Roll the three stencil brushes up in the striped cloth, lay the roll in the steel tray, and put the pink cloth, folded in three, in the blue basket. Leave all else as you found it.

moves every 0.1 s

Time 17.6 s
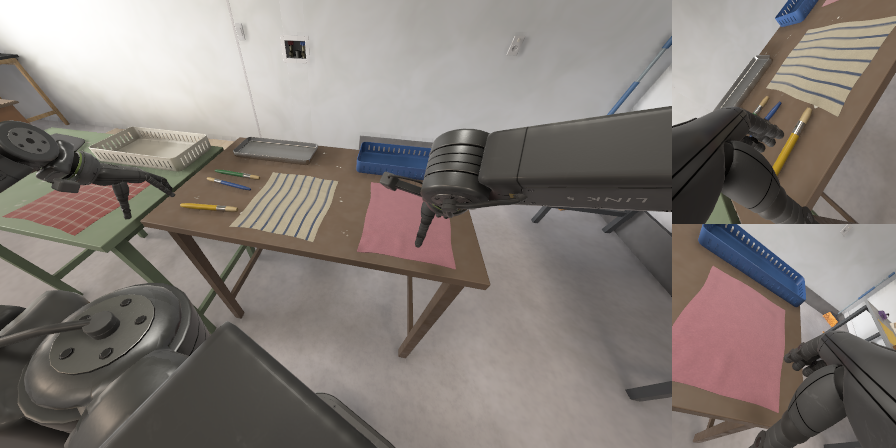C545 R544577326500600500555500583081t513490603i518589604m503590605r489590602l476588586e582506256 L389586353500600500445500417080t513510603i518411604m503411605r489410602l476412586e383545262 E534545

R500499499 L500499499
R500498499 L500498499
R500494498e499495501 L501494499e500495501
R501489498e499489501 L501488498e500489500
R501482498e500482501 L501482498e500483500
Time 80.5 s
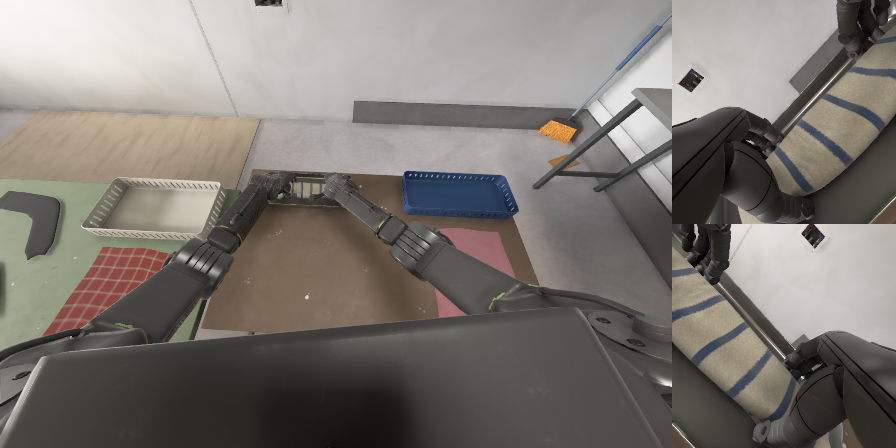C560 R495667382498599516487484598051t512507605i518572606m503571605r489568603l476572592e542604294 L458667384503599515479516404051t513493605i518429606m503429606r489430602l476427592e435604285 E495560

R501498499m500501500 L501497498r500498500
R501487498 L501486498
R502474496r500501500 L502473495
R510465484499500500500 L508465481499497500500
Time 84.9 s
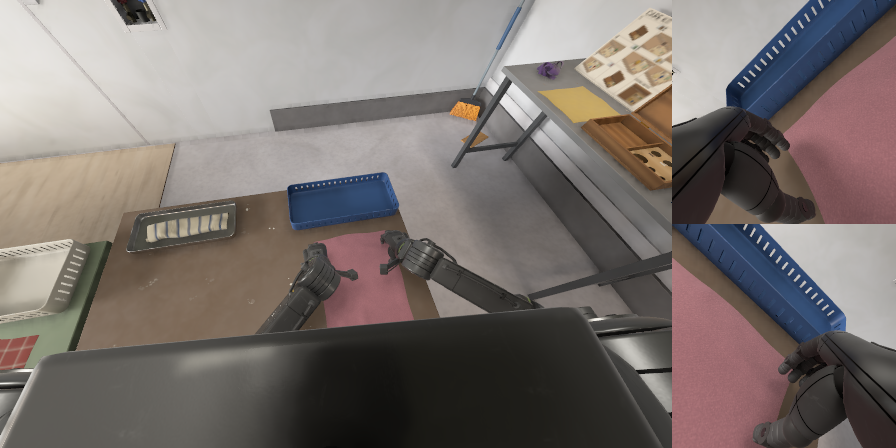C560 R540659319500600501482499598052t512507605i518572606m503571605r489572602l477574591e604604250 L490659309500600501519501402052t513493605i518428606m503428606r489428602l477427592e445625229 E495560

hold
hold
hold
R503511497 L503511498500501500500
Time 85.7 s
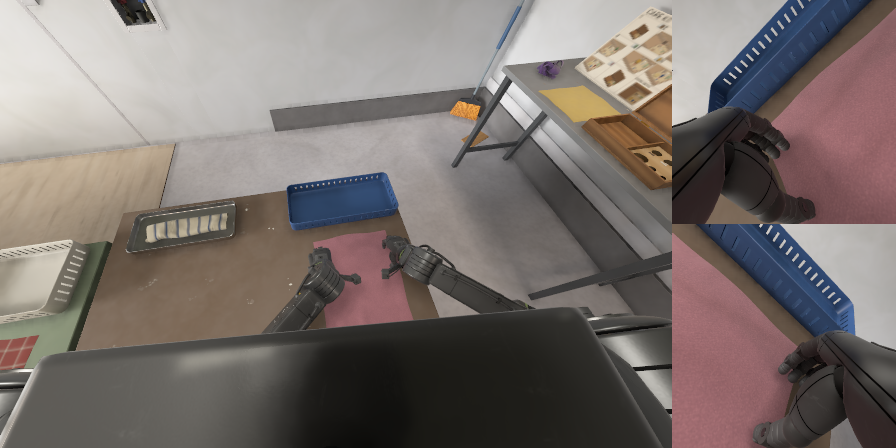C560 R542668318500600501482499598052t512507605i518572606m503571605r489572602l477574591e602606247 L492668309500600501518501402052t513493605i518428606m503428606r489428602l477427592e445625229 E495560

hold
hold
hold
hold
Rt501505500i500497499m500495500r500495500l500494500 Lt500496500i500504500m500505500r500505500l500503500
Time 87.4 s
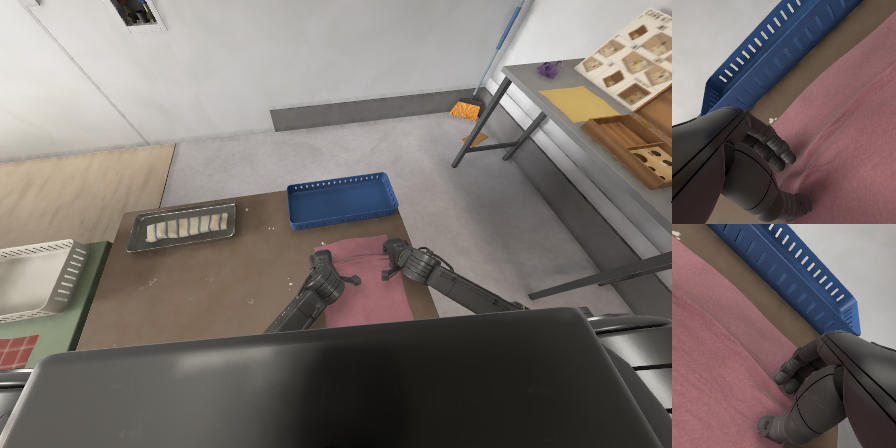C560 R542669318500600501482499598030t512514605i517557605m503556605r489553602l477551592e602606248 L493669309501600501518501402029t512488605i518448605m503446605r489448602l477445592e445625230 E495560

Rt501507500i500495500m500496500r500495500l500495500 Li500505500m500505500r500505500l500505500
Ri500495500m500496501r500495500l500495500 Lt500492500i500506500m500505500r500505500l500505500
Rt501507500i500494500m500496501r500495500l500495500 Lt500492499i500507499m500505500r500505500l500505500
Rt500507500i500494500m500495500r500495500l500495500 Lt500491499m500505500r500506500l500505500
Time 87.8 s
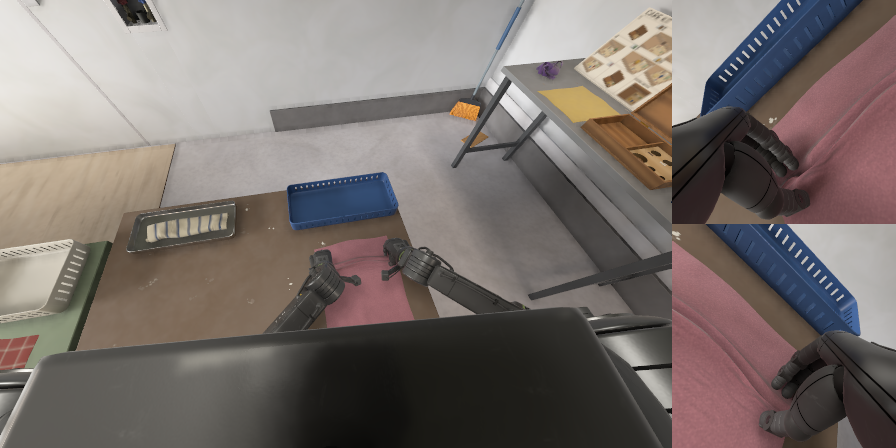C560 R542669318500600501482499598019t513519605i517551606m503551605r489546602l477545592e602606248 L493669309501600501518501402017t512484605i518455605m503452605r489454602l476452592e445625230 E495560

Rt500507500i500494500m500495500r500495500l500495500 Lt501491499i500506499m500505500r500506500l500505500
Rt500508500i500494500m500495500r500494500l500495500 Lt501493500m500504500r500506500l500505500
Rt500508500i500494500m500495500r500494500 Lt501493500i500504499m500504500r500505500l501505500
Rt500509499i500493499m500495500 Lt500493500i500504499m500504500l501505500
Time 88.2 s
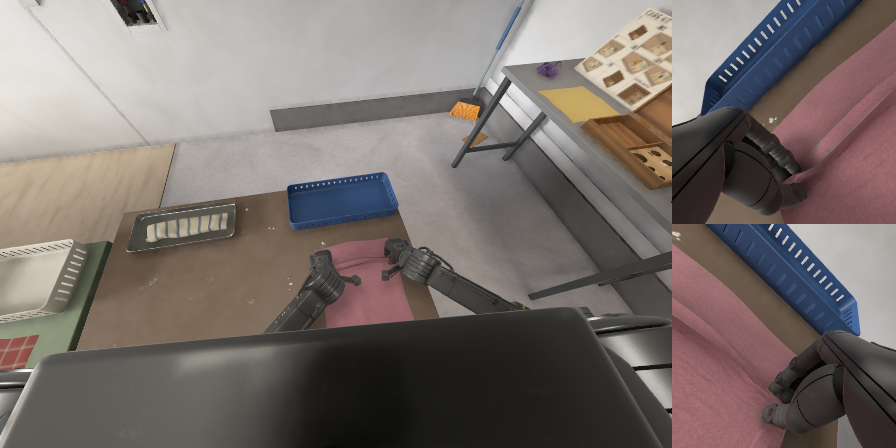C560 R542669318500600501482499598008t512524605i517544606m503544605r489540603l476540592e602606248 L493669309501600501518501402007t512478605i518460605m503458605r489461603l477458592e445625230 E495560

Rt500504499i500493498m500495500 Lt500492500m500505500
Rm500495500 Lt500496499i500499500m500501500
Rt501510498m500499499 Lt502484496i499505498m501504499
Rt502522493i499491496m501497498 Lt503472489i498512494m501507496
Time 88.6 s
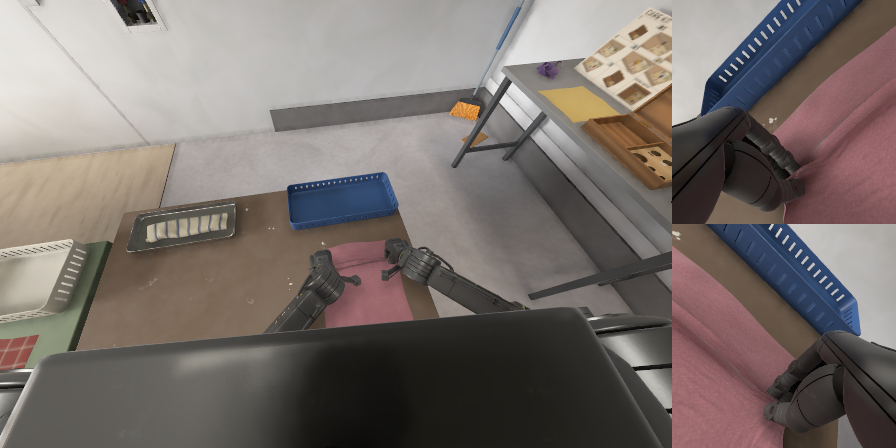C560 R542669318500600501482499598001t512527605i518541605m503541605r489538602l476539592e602606248 L493669309501600501518501402001t513474604i517460605m503461605r489462603l477460592e445625229 E495560

Rt504533486i498485493m501495496 Lt504466484i498517492m501509495
Rt505534483i497482491m501492495
Rm500491495 Lt504466484i497517491m501509495
Rt504534483
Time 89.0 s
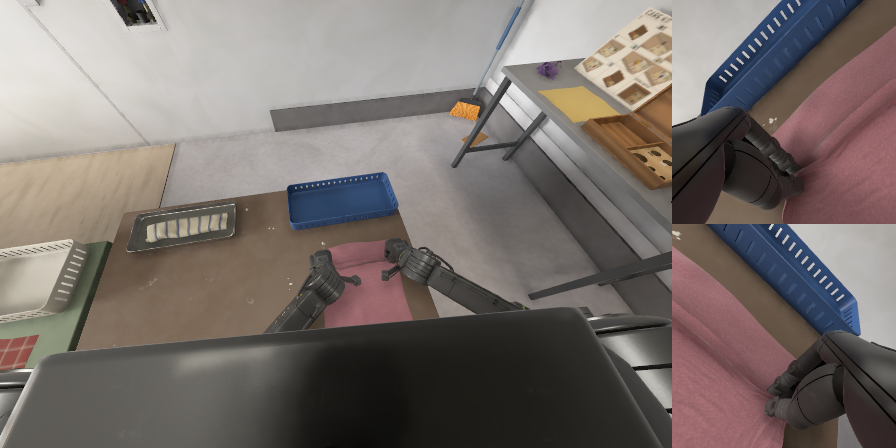C560 R542669318500600501482499598000t512529605i518541605m503542605r489538603l476539592e602606248 L493669309501600501518501402000t513473604i518461604m504461605r489462603l477460592e445625230 E495560

Rm500490495
Ri497481490m502490495 Lt504466483m500510495
Rt505535482
hold
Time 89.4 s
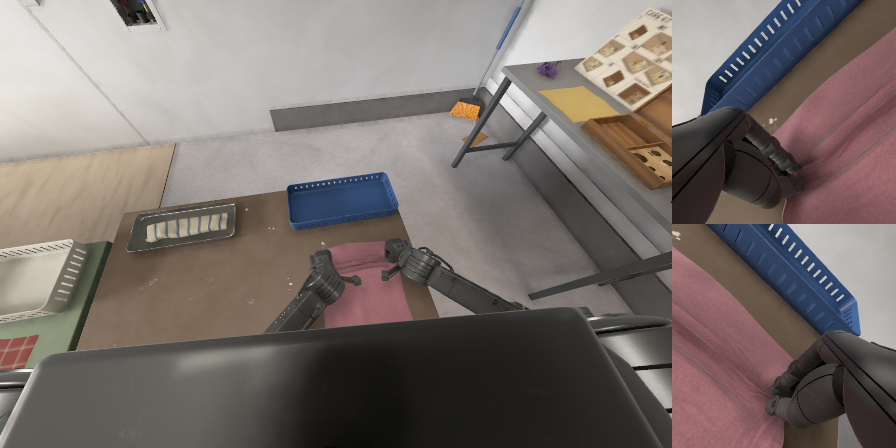C560 R542669318500600501482499598000t513530605i518541605m507542605r489538602l476539592e602606248 L493669309501600501518501402000t513473605i518461605m503461605r489462603l477460592e445625229 E495560

Li497518490
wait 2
R499502500 L498502500
R499496501 L498496501
R499489502 L498490502
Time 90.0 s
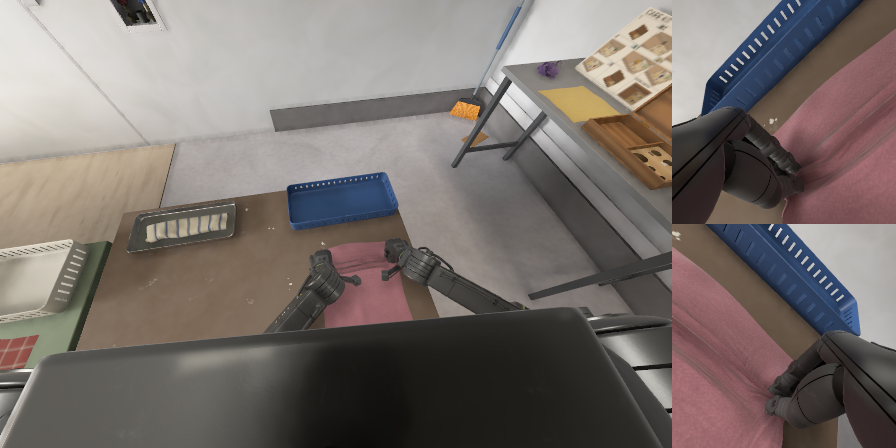C560 R542669318500600501482499598000t513530605i518541605m507542605r489538602l476539592e602606247 L493669309500600501518501402000t513472604i518460605m503461606r489462603l477460592e445625229 E495560

R499484503 L498485502t504466483
R499483502 L499483501
R499488500 L499488500
hold
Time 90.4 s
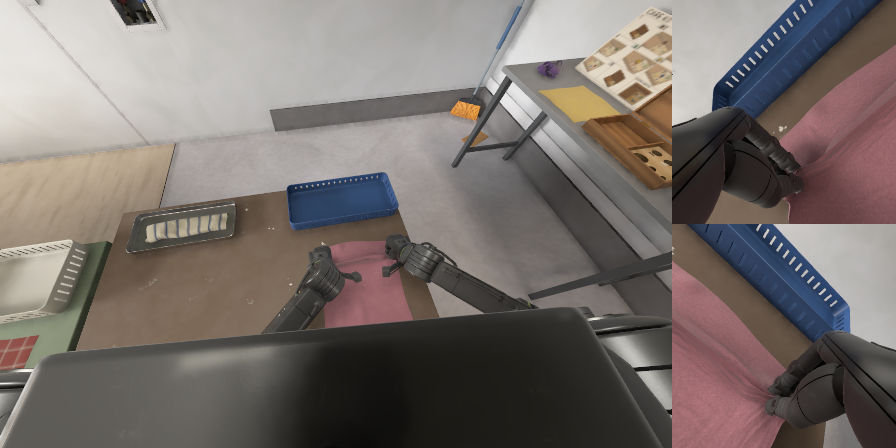C560 R542664318500600501483499598000t513530605i518541605m507542605r489538602l476539592e604605248 L493664310500600501518501402000t513472604i518460605m503461606r489462603l477460592e446625229 E495560

hold
hold
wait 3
R498500499 L498500499
hold
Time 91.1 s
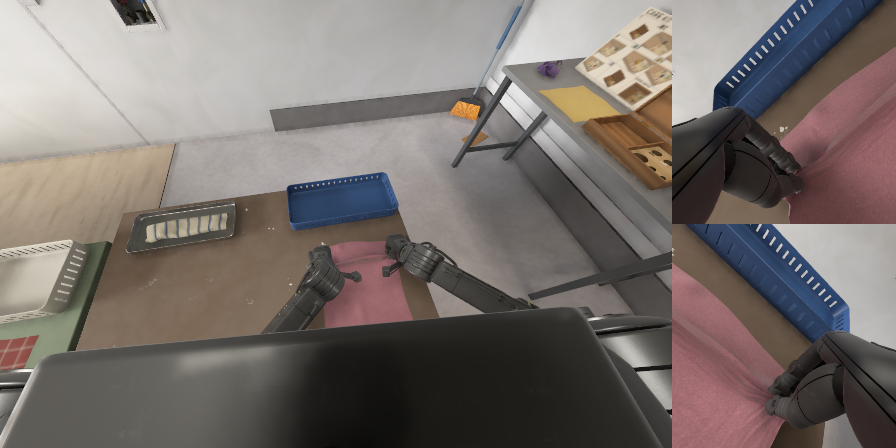C560 R542664318500600501483499598000t513530605i518541605m507542605r489538602l476539592e603605248 L492664310500600501518501402000t513472604i518460605m503461606r489462603l477460592e446625229 E495560

hold
hold
hold
R499486502505500500500 L499486501505500501500
R498471505510500501500 L498471505510500502500e495500500
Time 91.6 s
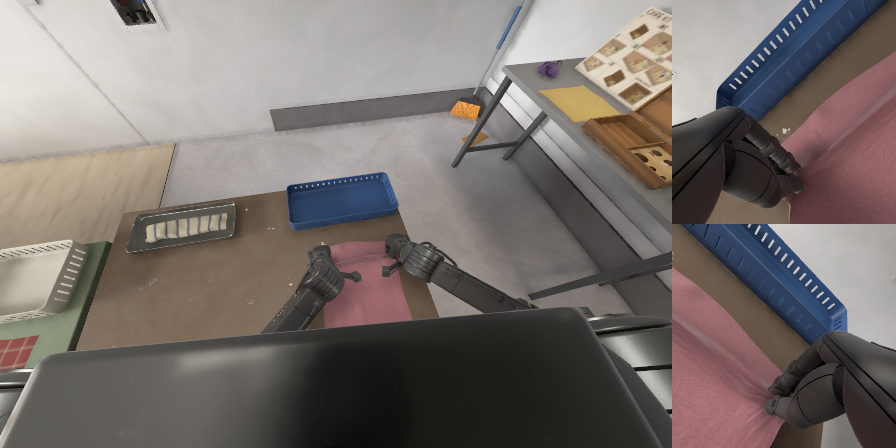C560 R541662319500600504482496598000t513530605i518541605m507542606r489538602l476539592e603605248 L492662310500600504518504402000t513472604i518460605m503461606r489462603l477460592e445625229 E495560

R497453510516500503500 L497453510516500503500
R495442514520500504500e510490496 L495442514520500504500e504500495
R494435519524500504500 L494436519523500504500e507500496
R493434524526500504500 L492435524526500505500
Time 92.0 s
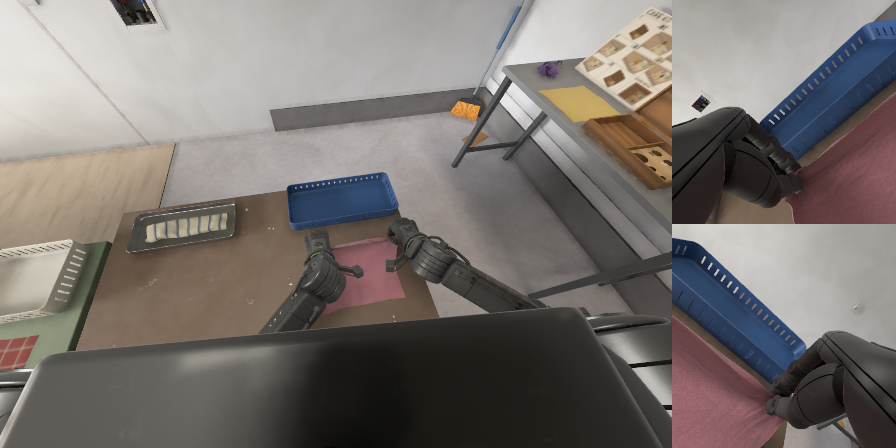C560 R540642325495596527483472595000t513530605i518541605m507542606r489538602l476539592e607602246 L491642317496596527517528405000t513472604i518460605m503461606r489462603l477460592e446625228 E495560

R492435529527500505500 L492436528527500505500
R491438532528500505500 L491439532528500505500
R490443535528500505500 L490444535528500505500e490500527
R490450537527500504500 L489451537527500505500e484499534
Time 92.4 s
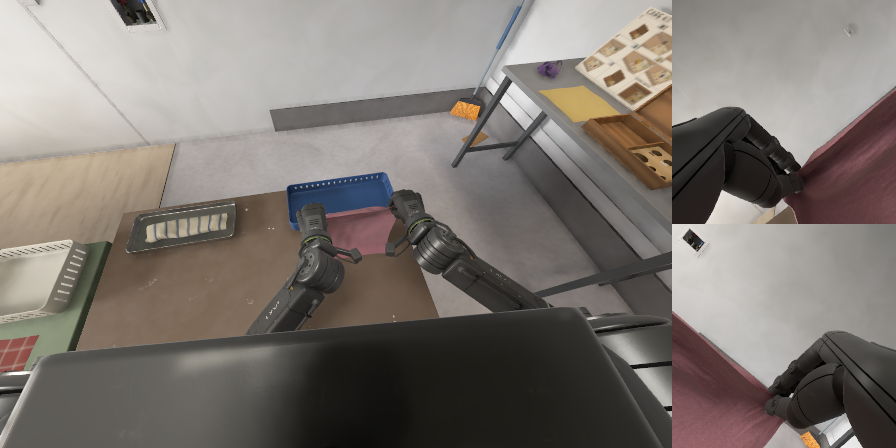C560 R537620338490582556486443581000t513530605i518541605m507542606r489538602l477539592e605604247 L488621329490582556514557419000t513472604i518460605m503461606r489462603l477460592e445625234 E495560

R489459539520500504500 L489460539520500503500e487497537
R489469539512500502500 L489469539512500502500e494496536
R490477538507500501500 L490477537506500501500e499495532
R491484535504500501500 L491484534504500501500e500495529
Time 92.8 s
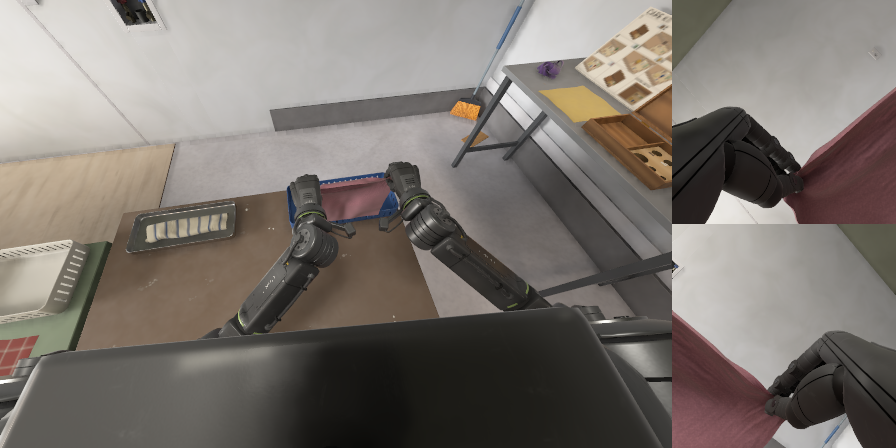C560 R534610351489573568487431572000t513530605i518540605m507542606r489538602l477539592e599608255 L485610343488573568513569428000t513472604i518460605m503461606r489462603l477460592e442624246 E495560

R492489531503500501500 L492489530503500500500e499495525
R493492528503500501500 L492492527503500500500
R493493525503500500500 L493494525503500500500
R494495522503500500500 L494495522503500500500e494494520
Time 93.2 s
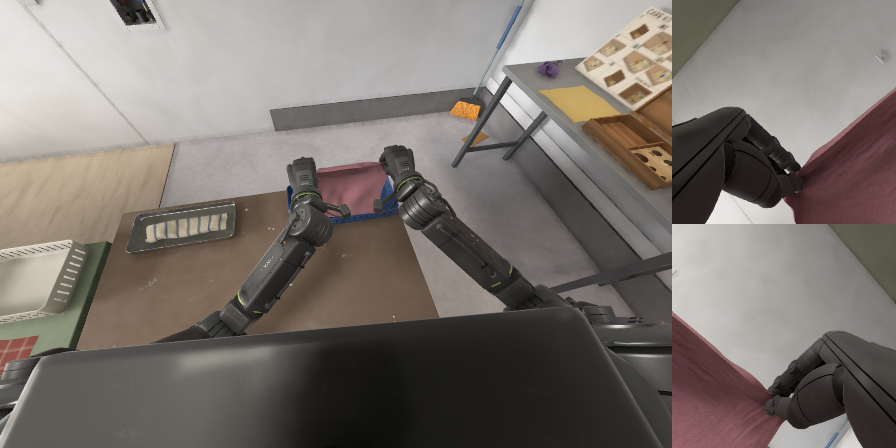C560 R531607362488570570488429569000t513530605i518540605m507542606r489538602l477539592e594609263 L482607353488570570513571431000t513472604i518460605m503461606r489462603l477460592e442622254 E495560

R496496514 L495497515e493495516
R498498507
hold
hold
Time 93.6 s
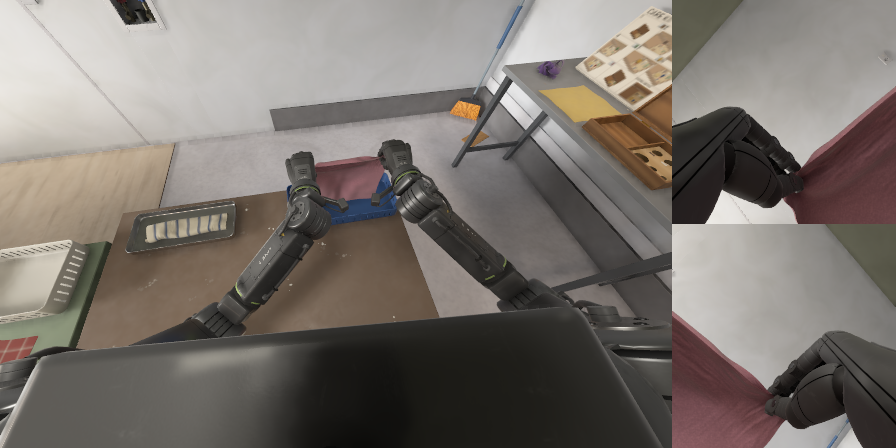C560 R531607365488570571488428568000t513530605i518540605m507542606r489538602l477539592e592609266 L481607356488570571513572432000t513472604i518460605m503461606r489462603l477460592e440621258 E495560

L500499498
hold
hold
hold
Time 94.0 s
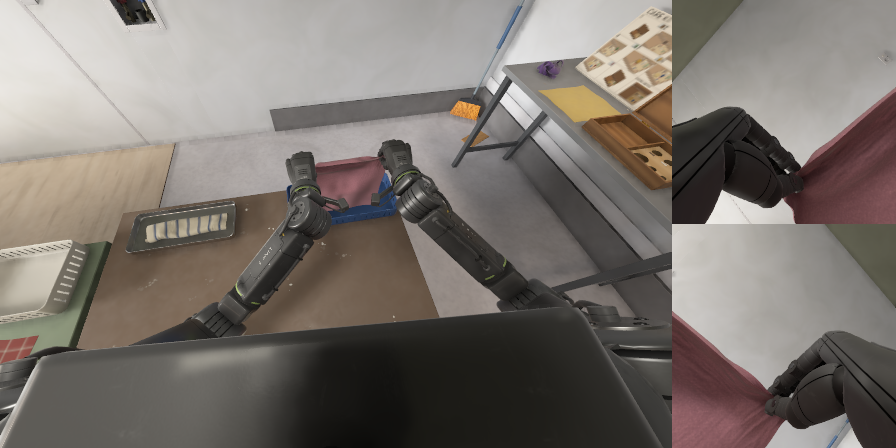C560 R531607365488570571488428568000t513530605i518540605m507542606r489538602l477539592e592609266 L481607356488570571513572432000t513472604i518460605m503461606r489462603l477460592e440621258 E495560

hold
R499499498
hold
hold
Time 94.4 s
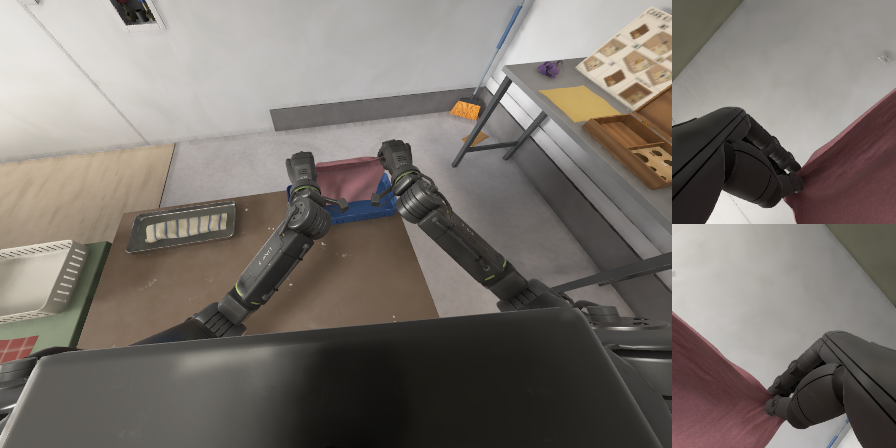C560 R531607365488569571488428568000t513530605i518540605m507542606r489538602l477539592e592609266 L482607356488570571513572432000t513472604i518460605m503461606r489462603l477460592e440621258 E495560

hold
hold
hold
hold
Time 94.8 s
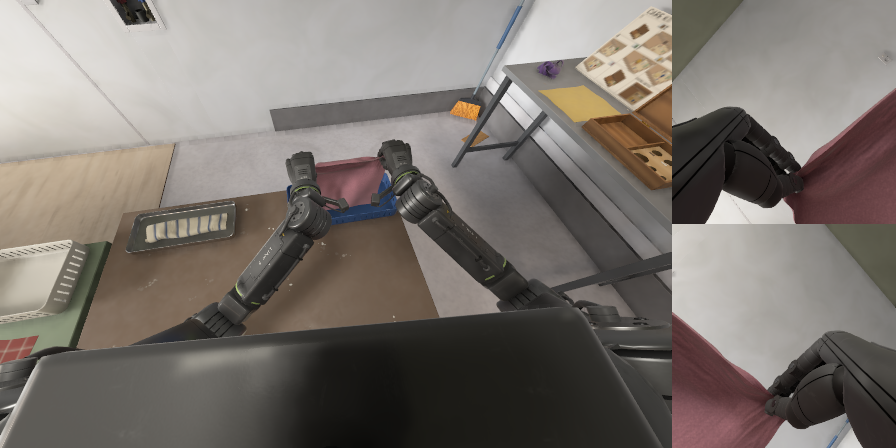C560 R531607365488570571488428568000t513530605i518540605m507542606r489538602l477539592e592609266 L482607356488570571513572432000t513472604i518460605m503461606r489462603l477460592e440621258 E495560

hold
hold
hold
hold
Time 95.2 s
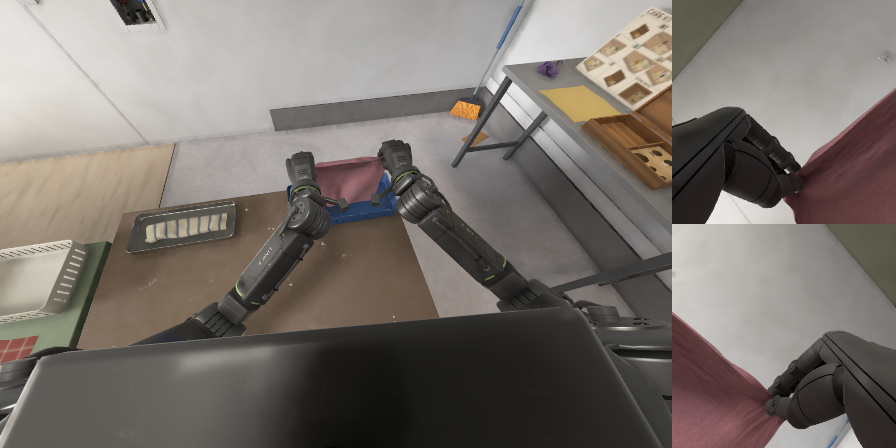C560 R531607365488570571488428568000t513530605i518540605m507542606r489538602l477539592e592609266 L482607356488570571513572432000t513472604i518460605m503461606r489462603l477460592e440621258 E495560

hold
hold
hold
hold
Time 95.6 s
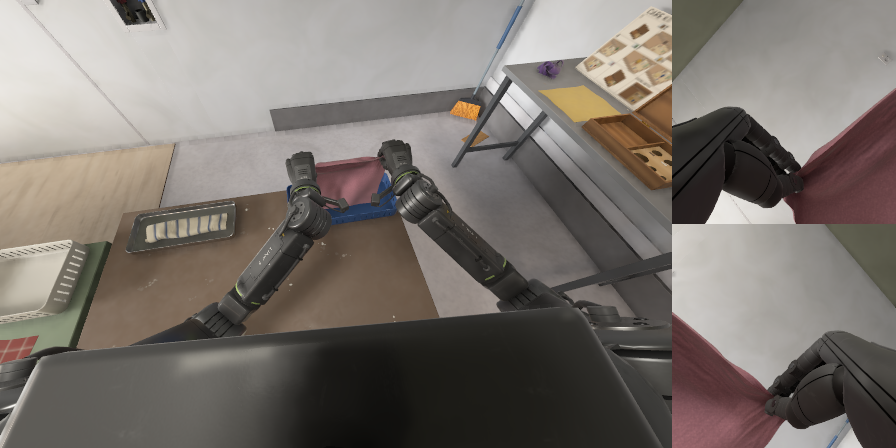C560 R531607365488569571488428568000t513530605i518540605m507542606r489538602l477539592e592609266 L482607356488570571513572432000t513472604i518460605m503461606r489462603l477460592e440621258 E495560

hold
hold
hold
hold
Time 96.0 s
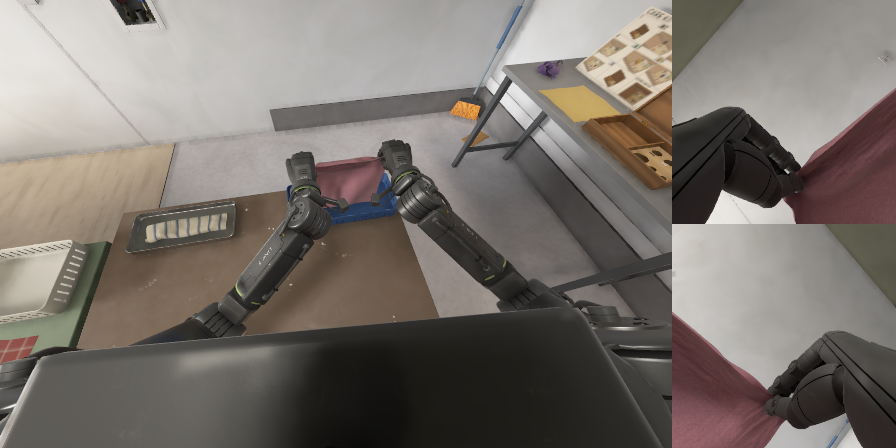C560 R531607365488569571488428568000t513530605i518540605m507542606r489538602l477539592e592609266 L482607356488570571513572432000t513472604i518460605m503461606r489462603l477460592e440621258 E495560

hold
hold
hold
hold
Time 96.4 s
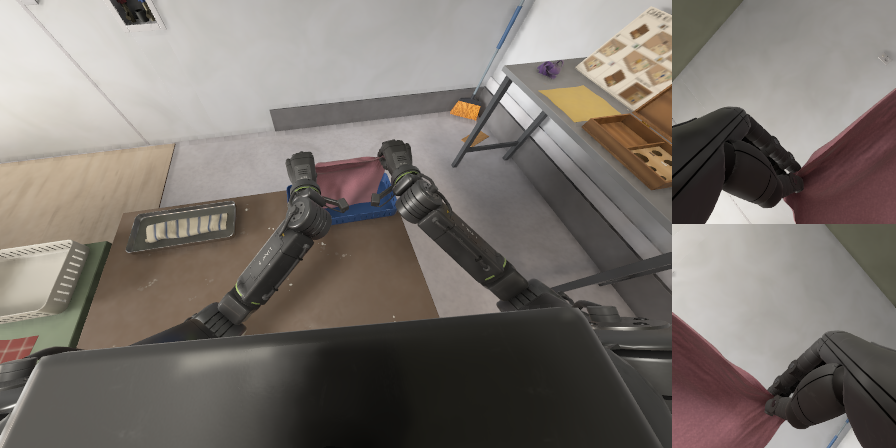C560 R531607365488569571488428568000t513530605i518540605m507542606r489538602l477539592e592609266 L482607356488570571513572432000t513472604i518460605m503461606r489462603l477460592e440621258 E495560

hold
hold
hold
hold
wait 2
